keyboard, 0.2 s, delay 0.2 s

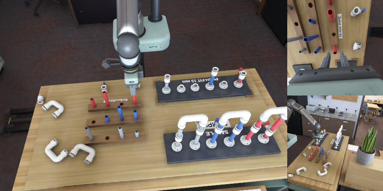R -67 670 541, -1 100 0, -7 0 100, 30. Base. Camera 803, -3 80 60, 100 4 0

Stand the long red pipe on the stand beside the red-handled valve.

> f12 s1
